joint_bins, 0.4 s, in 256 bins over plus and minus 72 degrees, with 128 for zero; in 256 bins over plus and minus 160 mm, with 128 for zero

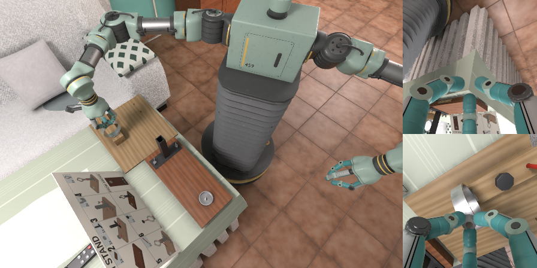R joints 95 74 -98 83 -121 104 -25, 452 -543 913, 0 0 -100, -100 -3 0, 12, tips 0 -15 145, 12 7 146, -12 7 145. L joints 57 85 -62 115 -96 80 61, 386 358 913, 12 -45 -88, 54 78 -33, 16, tips 0 16 147, 14 -8 146, -14 -8 146. Torso joints 337. Base. Camera 771 2 1656, -47 -18 -87, -34 94 -1

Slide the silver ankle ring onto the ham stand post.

133 128 128 128 125 135 125 0 128 127 129 131 128 130 124 130 131 128 128 128 128 128 128 128 29 128 128 128 128 128 128 128 128 128 128 128 128 128
